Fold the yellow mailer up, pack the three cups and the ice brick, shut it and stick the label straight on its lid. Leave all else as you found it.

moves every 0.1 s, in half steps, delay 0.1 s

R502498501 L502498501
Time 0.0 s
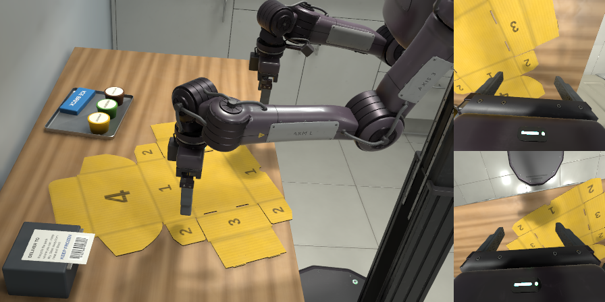C536 R538655524500600500495500400110e622621552 L497665442500600500495500400110e581616447

B499498504
B498492513
B496484527
B494476540
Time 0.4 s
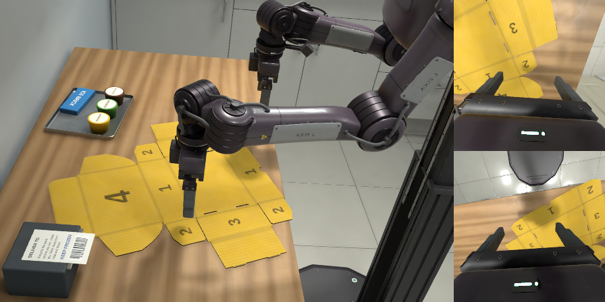C536 R538655523500600500499500400110e620621555 L500666440500600500499500400110e584616448

B493469551
B492463560
R502500504 B492459568
B491457572
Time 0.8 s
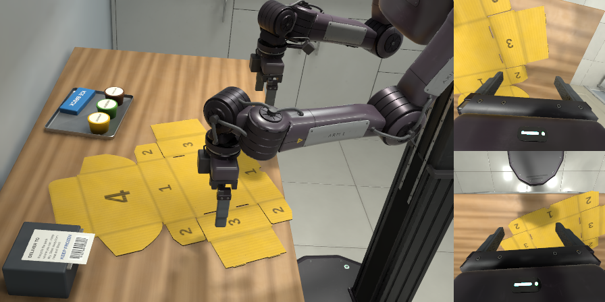C536 R539655523500600500517500401110e614621568 L517665434500600500517500401110e597616457

B491456574
B491456574
B492457571
B492461565
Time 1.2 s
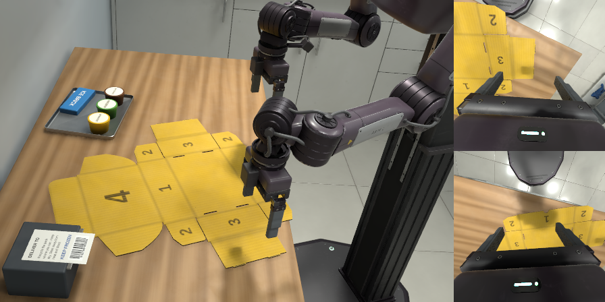C536 R539655521500600500536500407110e605621579 L535665430500600500536500407110e608616467

B492466558
B493472548
B495478537
L504500498 B497485525
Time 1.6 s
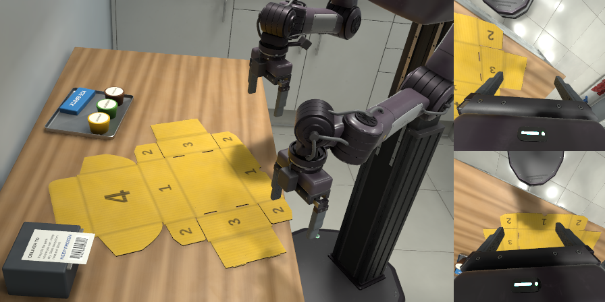C536 R540655521500600500552500415110e593621590 L552665431500600500552500415110e618616481

B498493511
hold
hold
hold
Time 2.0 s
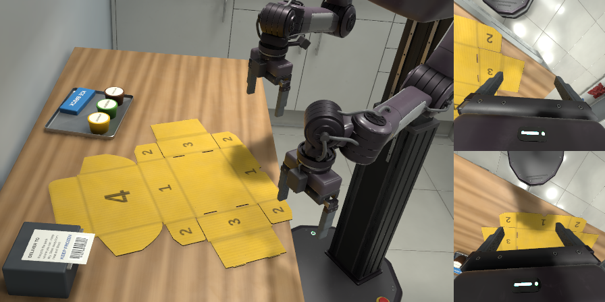C536 R540655520500600500554500416110e592621591 L553665430500600500554500416110e619616482

hold
hold
hold
hold
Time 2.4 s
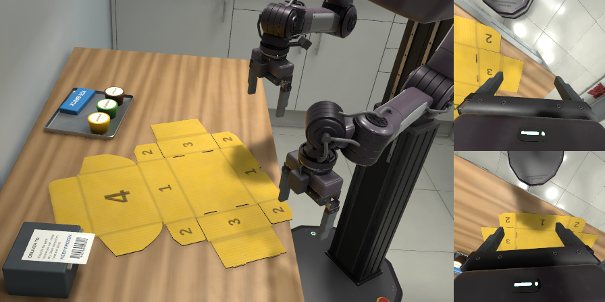C536 R540655520500600500554500416110e592621591 L554665430500600500554500416110e619616482

hold
hold
R502502501 L502500501
R502512501e498514496 L502512501e498512496
R501528503e498532496 L501528503e498530496
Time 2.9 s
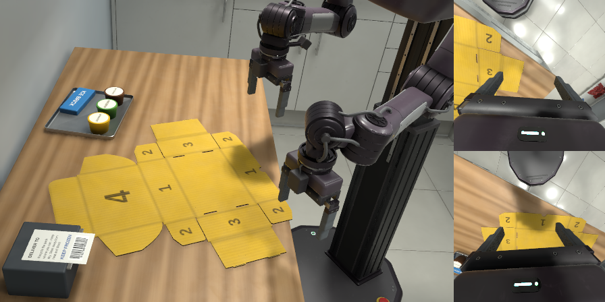C536 R540655520500600500554500416110e592622591 L554666430500600500554500416110e619617482

R501542503e499542497 L501542503e501540496
R501552503e498542499 L501550503e504542491
R502548501e498542499 L502548501e503540492
R502540501e497542498 L503540502e501540496
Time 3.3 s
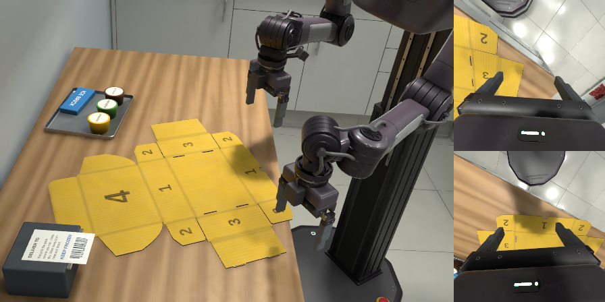C536 R540666520500600500554500416110e592631592 L553676430500600500554500416110e620627481

R502538501e498540496 L502538501e499540497
R501532503e499542494 L501532503e496538499
R501518503e498534492 L501516503e491530503
R502504501 L502502501
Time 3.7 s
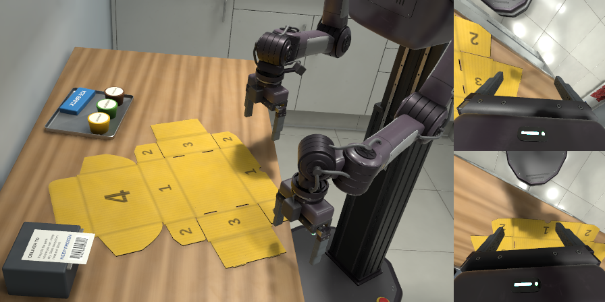C536 R540673520500600500554500416110e592638592 L554684430500600500554500416110e620633482

hold
hold
hold
R498502506499500502460 L501500506499500502460
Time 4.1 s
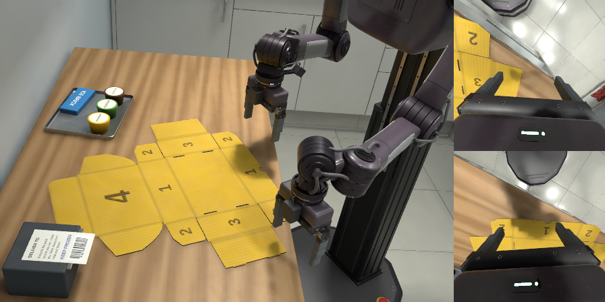C536 R540673520500600500554500416110e592640591 L554684430500600500554500416110e619635483

R477508528498504506460 L501500520497504505460
R454516551495508511460 L501500534493508510460
R445520562494508513500 L501500542491510513500
R445518562494508513460 L503500543491510513460
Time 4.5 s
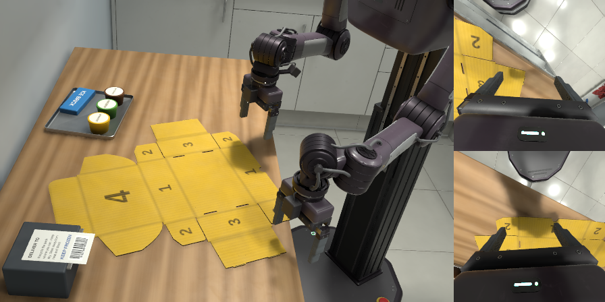C536 R533676527495600498550501414087e593639598 L554684435495600497550500414100e625637487

R443518561495510516470 L504506538491510513460
R444520559495510516500 L501512534492510512471
R444520559496508514500 L502516530492508512500
R445522557494508513500 L502520526493506510500
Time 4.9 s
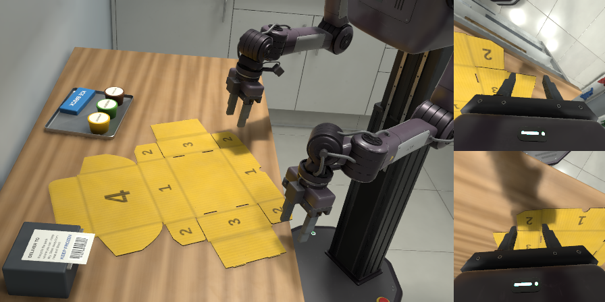C536 R521680541484599494544502410050e597637604 L554686443485598491544498410049e638640485

R451528552494508513500 L502526518494506508500
R460534546498506511500 L501528513496506509500
R471544533498504506500 L503524507498504506500
R481550521 L502520504498502503500
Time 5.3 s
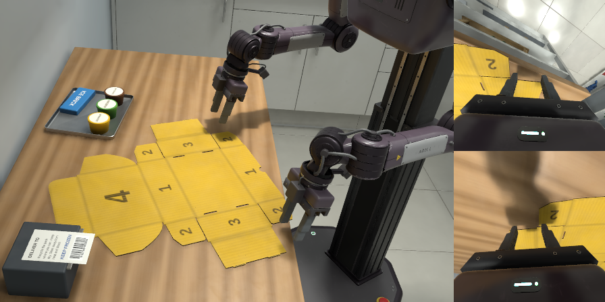C536 R511686550477597492540502408050e599637605 L554691447479597488540497409049e647639478

R491540511 L501516503
R497524505501500503500 L502512501
R502510501
hold
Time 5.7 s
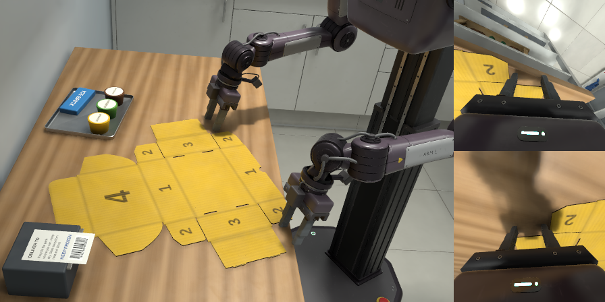C536 R508694553475596492539503408050e598636606 L554694447477596487540497408049e650637475

hold
R506506492 L497506508
R508504484 L495504516
R512504479 L491502521
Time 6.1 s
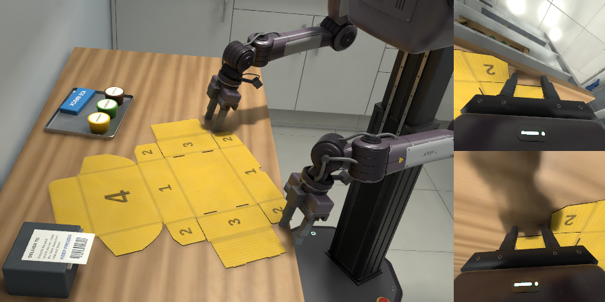C536 R509694553475596492539503408049e597637607 L554694447477596487540497408048e649638475

R509500482 L492500519
R508492488 L496492514
R507480490 L498480511
R508468488 L497468512
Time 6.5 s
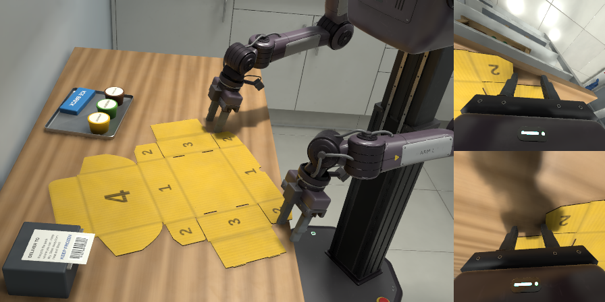C536 R509693551475597493539504408049e596637608 L553693449478597486540496408048e649638476

R510462485 L496464517
R513462480 L495462523
R512468479 L493468522
R503490499 L501490503
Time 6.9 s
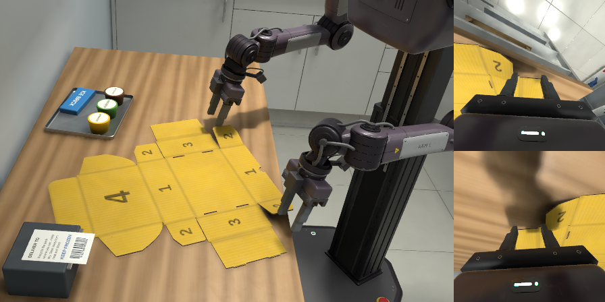C536 R510686549474596493539504408049e596637608 L552686451478596486540496408048e646639483

R494516520 L508516481
R492534526 L513536473
R494540520 L513542477e517490456
R502532501 L504532498
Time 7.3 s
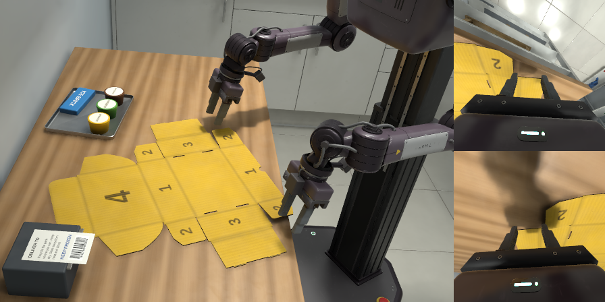C536 R509690552475597492539503408050e598637606 L554690448478597487540497408049e648638477

R508514484 L493512517
R510484481 L491484525
R509460482 L492460523
R515454474 L490452529
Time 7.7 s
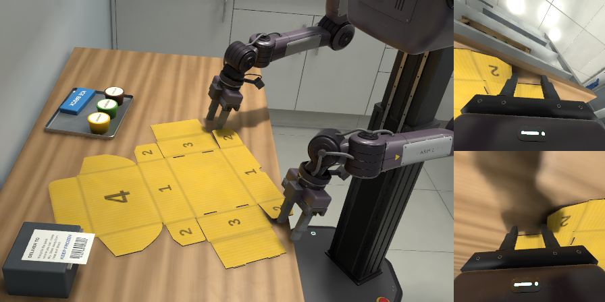C536 R510692550475597493539503408049e597637608 L553692449478597487540497408049e649638476

R518458466 L487458537
R519464460 L483466544
R523472455 L481474547
R523482451 L479484551
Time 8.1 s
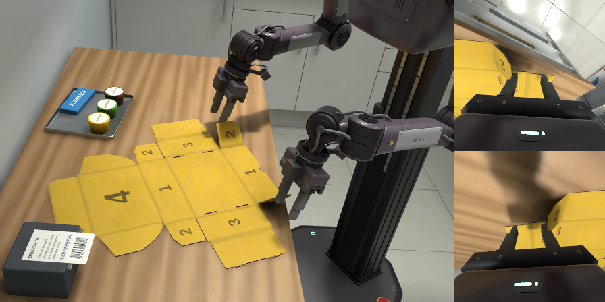C536 R512682544475596492539503408049e594637608 L550682456477596487540497408049e643640485

R520488451 L479486546500500500500
R523496451 L481494550
R525506452 L481504550
R525520454 L481518547
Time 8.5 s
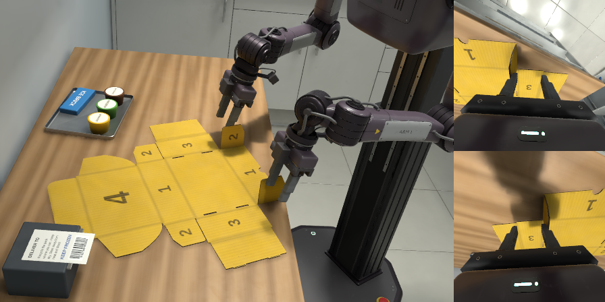C536 R517680532475597492539503408050e583638609 L545680468478597487540497408049e641640485

R522532459 L483532544
R516538468 L487540534
R512540474 L492542523
R508536484 L495536516
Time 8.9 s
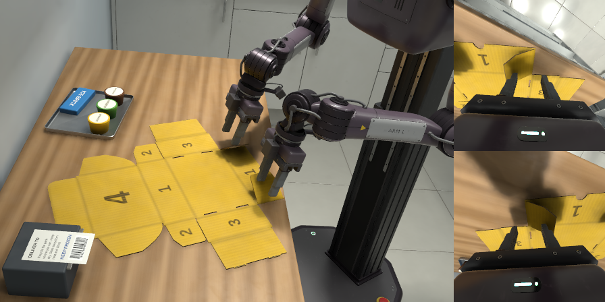C536 R521687523475597493539503408050e578638607 L541687476478597487540497408049e640638477

R504528493 L499528509
R504516498 L502514504
R503498502 L503498502
R502460504 L503460499
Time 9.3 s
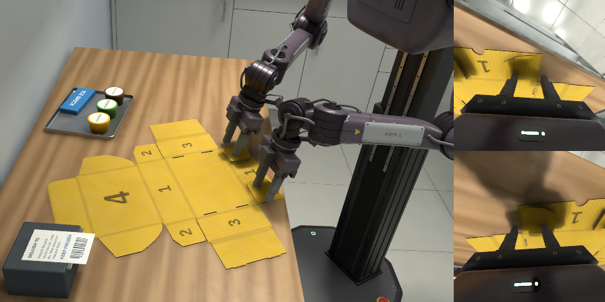C536 R522692522475596492539503408049e577638607 L540692478477596487540497408049e640638475

R497418505 L501418496
R483402508 L495402482
R465414513 L487414465
R435454515 L469452441
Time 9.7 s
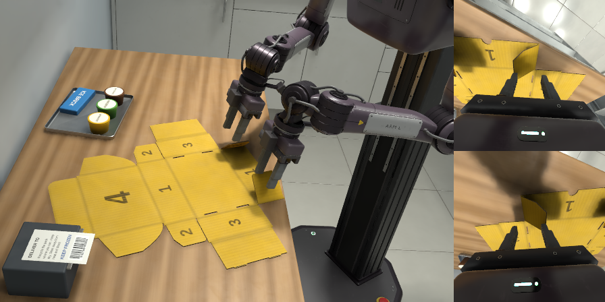C536 R519676523475596492539503408050e579639603 L539676475477597488539498408049e635640489

R409492514 L450492419
R396512513 L441510411
R396514513 L441512411e439474436
R400512518 L445512413e444466429
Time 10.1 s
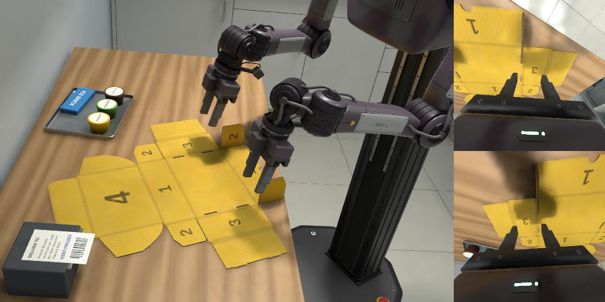C536 R499674526476597492539503408050e575640591 L528674458478597488539497408049e621636481

R400512520 L446512414e446460429
R400512518 L448512415e448456430
R398514517 L445514416
R404524515 L446526419
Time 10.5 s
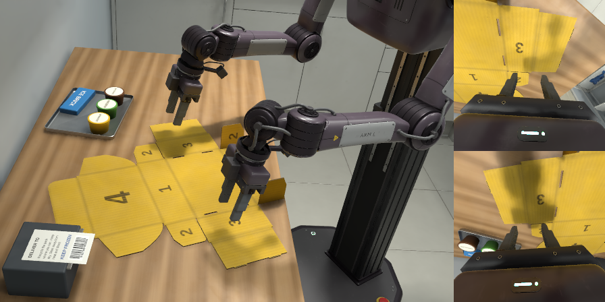C536 R479677530476597492539503408050e567638584 L517677442478597488539497408049e613629470

R416540514 L454540429
R450560510 L475558455
R481570507 L493570481
R499556504 L504556498
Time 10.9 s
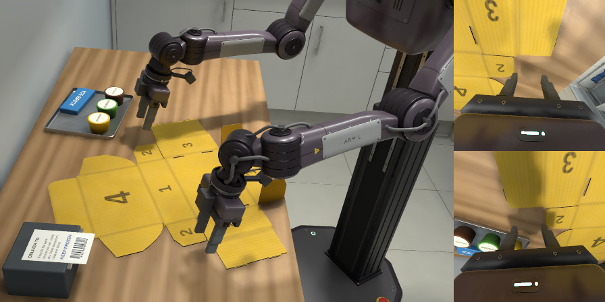C536 R461688532476597492539503408050e555634580 L506688426478597488540497408049e601617460

R503532502 L505534503
R503514502 L503514502
hold
hold
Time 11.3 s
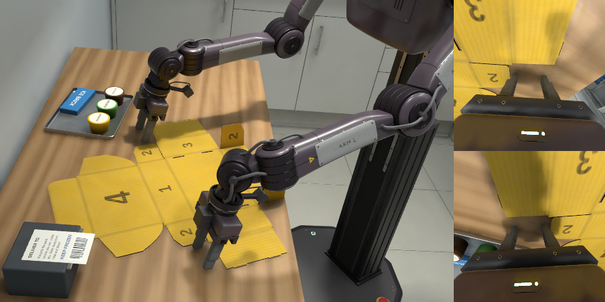C536 R461694532475596492539503408050e555634580 L507694426477597487540497408049e600616460

R505504489 L504504508
R509504479 L503504514
R508504477 L501502517
R508500481 L498500518
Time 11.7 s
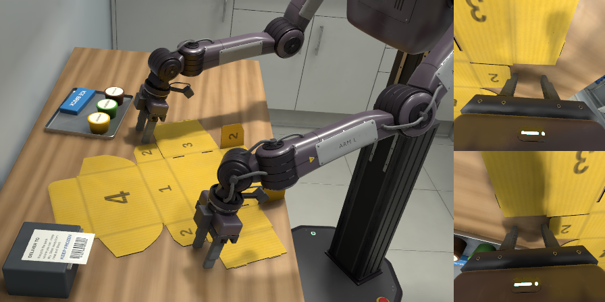C536 R462694531475597492539503408049e554634579 L506694427477596487540497408049e600617461

R506492487 L500492512
R507480490 L501480510
R509468487 L498466513
R512462486 L497460519
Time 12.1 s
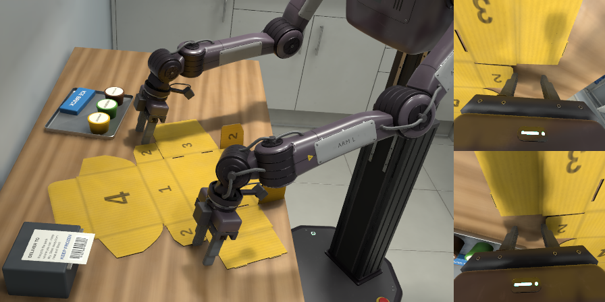C536 R462692529475597493539504408049e554634579 L506692428478597486540496408048e602618461

R514460483 L493462524
R512466482 L493468524
R503490499 L502490504
R494514520 L512516482
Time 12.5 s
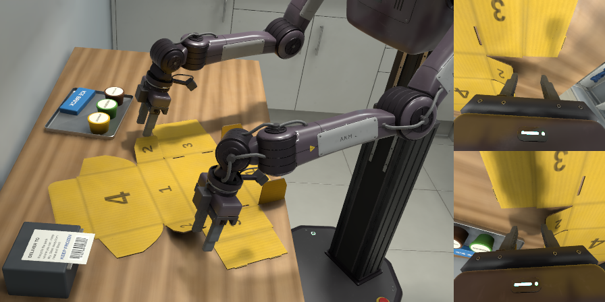C536 R463685527475596493539504408049e555634578 L505684431477596486540496408049e602619461

R490534527 L515536474
R493540522 L510540481
R502532504 L504530501
R509512487 L498510518
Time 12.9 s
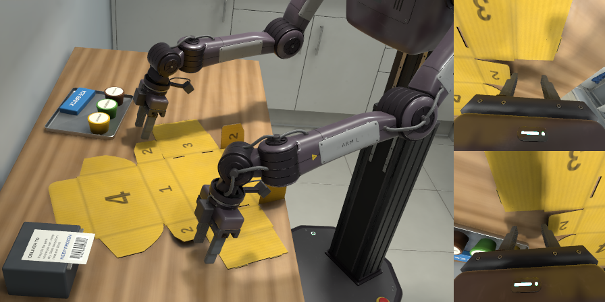C536 R461693531475597492539503408050e555634579 L507693426478597487540497408049e602617460

R512482479 L493482524
R513460480 L495460523
R516452472 L490452529
R519456464 L489458536
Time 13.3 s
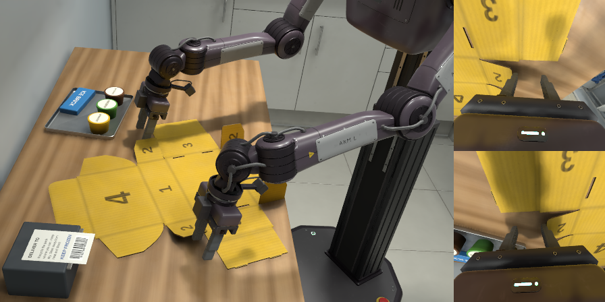C536 R462689528475596493539503408049e555634579 L506689429478597487540497408049e602618461

R520464458 L484466542
R523474455 L482474548
R523486451 L479484553
R523488451 L479488551
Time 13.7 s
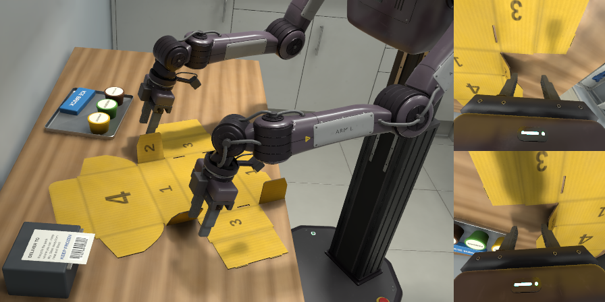C536 R467681519475597492539503408050e554633575 L502681439477597487540497408049e600619466

R525494452 L481494550
R526504453 L483502551
R525518454 L482516548
R521530457 L483530544
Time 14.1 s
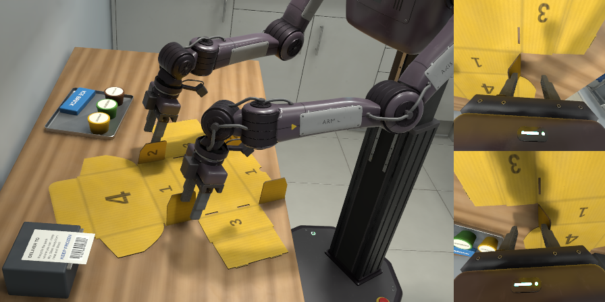C536 R471681508475597492539503408050e554632572 L497681450478597487540497408049e597619470

R516538468 L487540534
R513542477 L493542524
R509536487 L497536515
R504526493 L500526507
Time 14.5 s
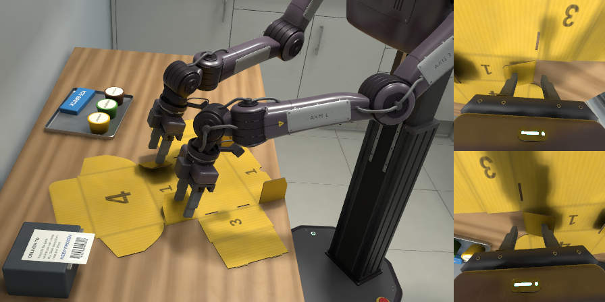C536 R474690501475597492539503408050e553631569 L494690456478597487540497408049e593617472

R504514498 L502512504
R504498501 L503498502
R503460502 L504460501
R503418507 L508418498
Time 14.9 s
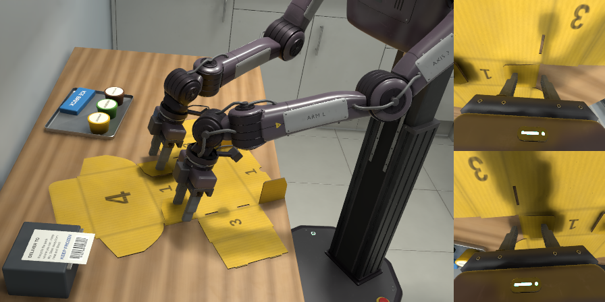C536 R475691501475597492539503408050e553631569 L494691457477597487539497408049e594617472

R514398514 L523400498501500498500
R534408525500500500460 L543412504504500493540
R560442537501500498460 L571452513507498486540
R583478545502500497460 L589496521512498479540
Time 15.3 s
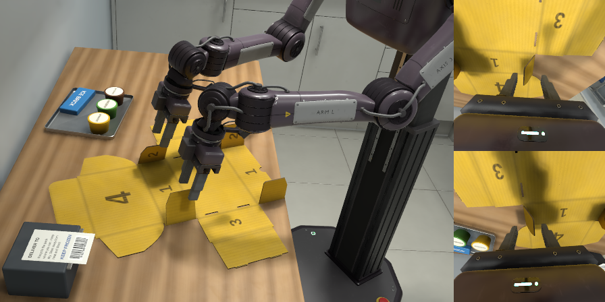C536 R479671504475596492539503408050e557634574 L500672457480597489540498408049e599623475

R596496551502500494460 L585538520514500476540
R598500551503500492467 L566566517514500476540e503504509
R597502549503500492500 L537588510509500482540e493490486
R594502550504500491500e563512546 L512594503507500490532e487482472
